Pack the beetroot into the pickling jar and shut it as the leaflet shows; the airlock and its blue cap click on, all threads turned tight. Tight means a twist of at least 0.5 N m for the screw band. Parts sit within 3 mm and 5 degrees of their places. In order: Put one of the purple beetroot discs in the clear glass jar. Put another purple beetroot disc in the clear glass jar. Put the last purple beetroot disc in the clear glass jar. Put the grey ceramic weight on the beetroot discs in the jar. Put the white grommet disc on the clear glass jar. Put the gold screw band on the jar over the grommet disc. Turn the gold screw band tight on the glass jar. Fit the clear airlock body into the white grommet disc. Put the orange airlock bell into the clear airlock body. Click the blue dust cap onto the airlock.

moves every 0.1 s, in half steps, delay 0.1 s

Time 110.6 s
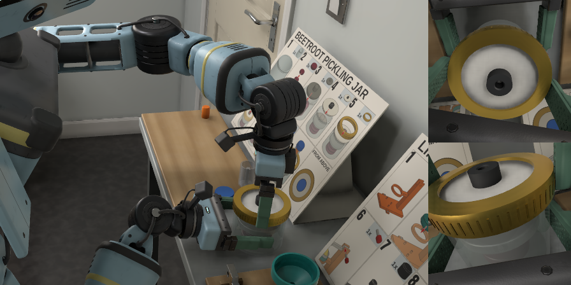C531 R536663451596517523524500403099e454685375 L534651449500600500518500598106e480597505

L499504498500540500500
hold
hold
hold
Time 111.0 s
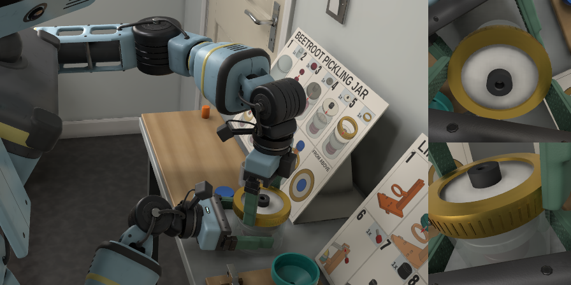C531 R536663451596517523524500403099e454685375 L534652449500600500548500588106e480598505

L500500500
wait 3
L500500500500500500510
hold
L500494500
L499480498
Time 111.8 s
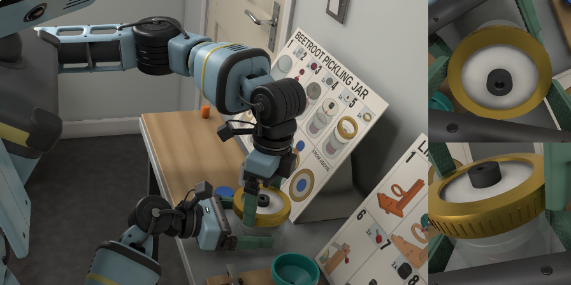C531 R536663451596517523524500403099e454685375 L534651449500600500548500588110e480598505

L499470498500484500500
L500478500500450500500
L500490500500418500500
L498496501500402500500
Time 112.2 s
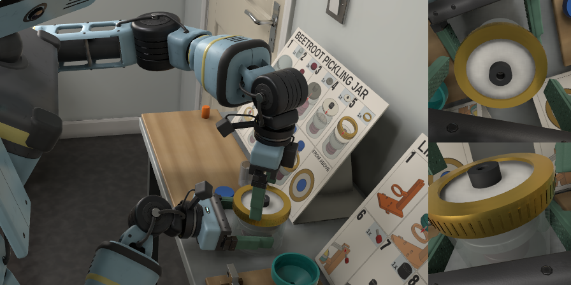C531 R536663451596517523524500403099e454685375 L534647449500600500524500597110e480595504

L498498501500394500500
L501500502500394500500
L500500500500392500500
L500500500500394500500
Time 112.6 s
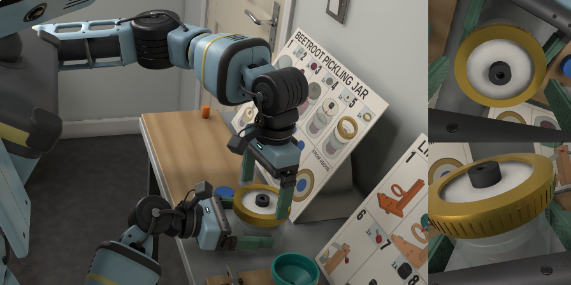C531 R536663451596517523524500403099e454685375 L534646449500600500447500585110e480594504

L500500500500394500500
L500500500499394498500e500490500
L499500498499394498500
L500500500500392500500
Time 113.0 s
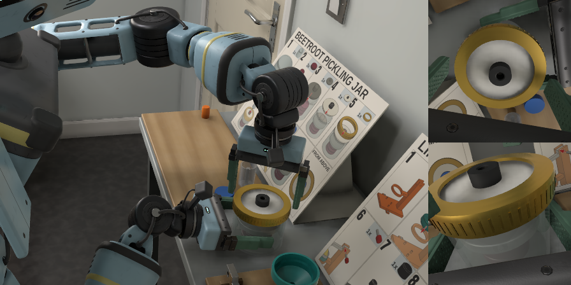C531 R536663451596517523524500403099e454686375 L534646449500600500402500520110e480593504

L500500500500394500500
L500500500500394500500
L498500501499392498500e497486502
L500500500499394498500
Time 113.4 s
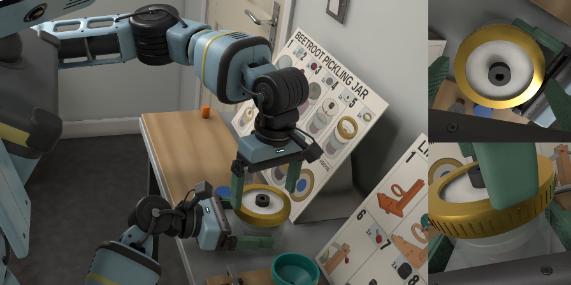C531 R536663451596517523524500403099e454686375 L534646449500600500418500442110e479592504

L501500502500394500500
L500500500500394500500
L500500500500394500500
L500500500500394500500
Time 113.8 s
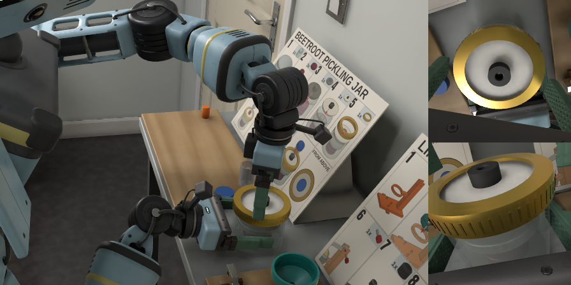C531 R536663451596517523524500403099e454686375 L534647449500600500486500401110e479589503

L498500501500394500500
L498498501500392500500
L500498500500392500500e497486495
L500500500500394500500
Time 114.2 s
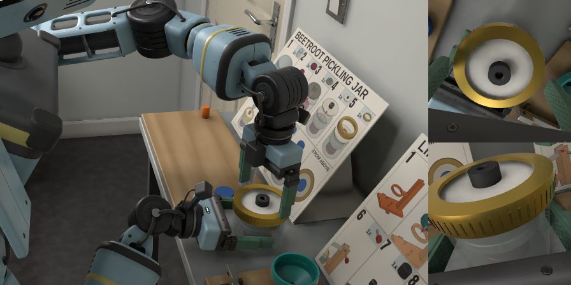C531 R536663451596517523524500403099e454686375 L534646449500600500562500422110e479588503

L500500500500394500500
L500500500500392500500
L500500500500398500500
L500500500500412500500
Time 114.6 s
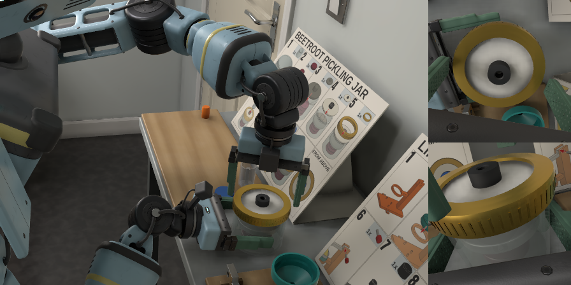C531 R536663451596517523524500403099e454686375 L534647449500600500600500491110e478585502

L500502500500434500500
L500512500500466500500
L498520501
L498524501e502504499
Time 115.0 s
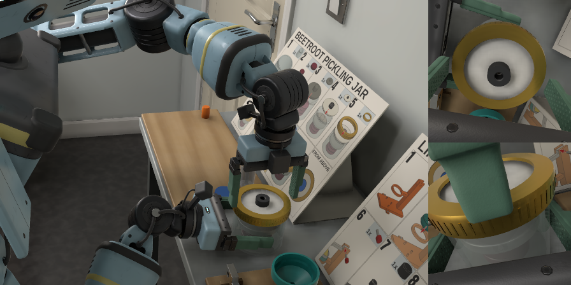C531 R536663451596517523524500403099e454686375 L534648449500600500595500531110e478584501

L500520500
hold
hold
hold
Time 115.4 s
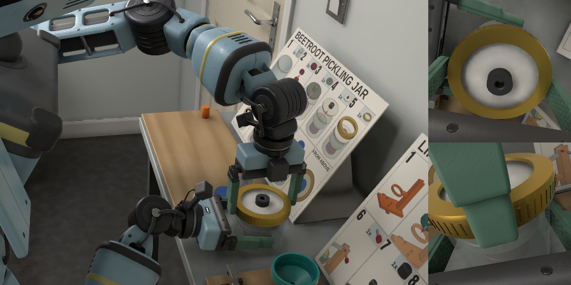C531 R536663451596517523524500403099e454685375 L534652449500600500595500530110e478585501

L500500500500500500490
hold
hold
hold
L501500502500512500500
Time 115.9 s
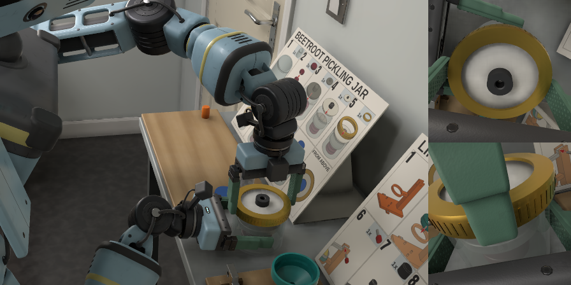C531 R536663451596517523524500403099e454685375 L534651449500600500595500530107e478585501

L501500502500542500490
L501500502500570500500
L501500502500588500500
L501500502500596500500
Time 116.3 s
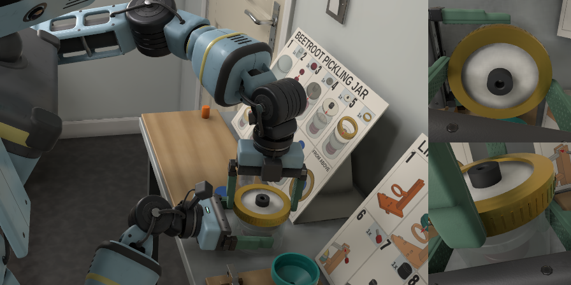C531 R536663451596517523524500403099e454685375 L534652449500600500600500493107e478586501

L501500502500598500500
L501500502500598500500
L503502501500598500500
L503502501500596500500
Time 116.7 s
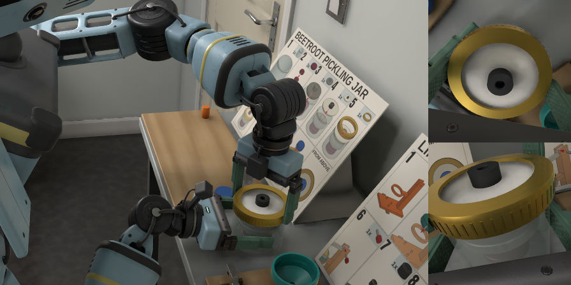C531 R536663451596517523524500403099e454685375 L533652449500600500569500427107e479589503

L503502501500598500500
L503502501500598500500
L502502499500598500500
L502502499500598500500
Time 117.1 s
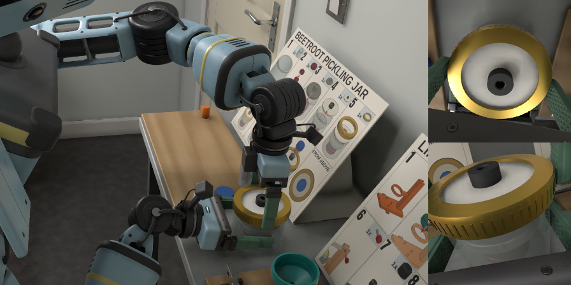C531 R536663451596518523524500403099e454685375 L533652449500600500502500400107e479591504

L503502498500598500500
L503502498500598500500
L503502498499598498500
L502502496499598498500e499502503
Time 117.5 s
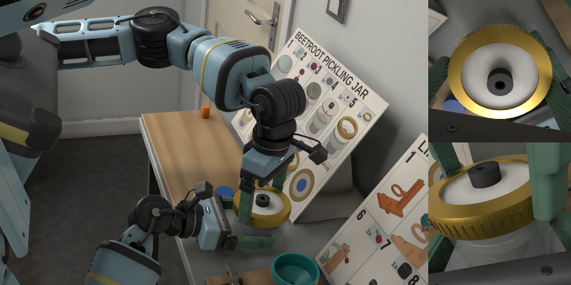C531 R536663451596517523524500403099e454685375 L534652449500600500434500425107e480593504

L502502496500598500500
L502502496500598500500
L502502496498596501500
L501502497497594499500
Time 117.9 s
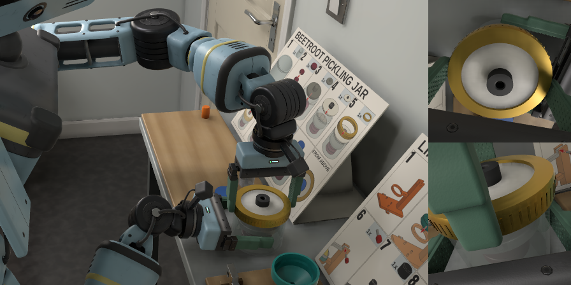C531 R536663451596517523524500403099e454685375 L534652450500600501401500488107e480594504

L499502496497586499500
L499502496500572500500
L499502496500556500500
L499502496498540501500
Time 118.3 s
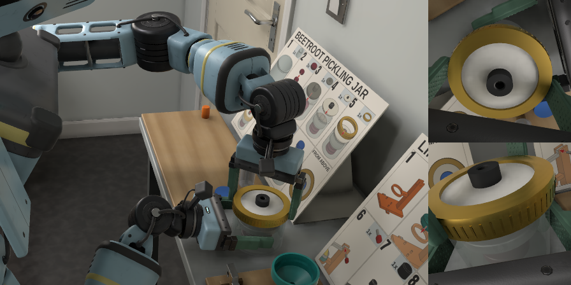C531 R536663451596517523524500403099e454685375 L534652450500600500411500546107e480596505

L499502496498530501500
L498502497500528500500
R498500501 L498502497500526500500
L499502498500520500500
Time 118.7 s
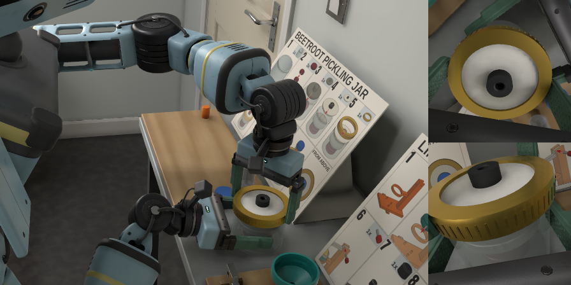C531 R536663451596517521521500402099e453685376 L534652449500600500421500562107e480596505

L500502500500514500500
hold
hold
L500500500500504500510
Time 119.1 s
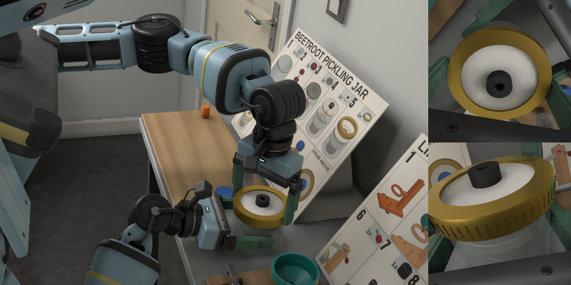C531 R536663451596517521522500402099e453685376 L534652449500600500425500566107e480597505

hold
R500500500501496502510 L500494500
L500478500
R500500500500500500510 L499460503500502500460
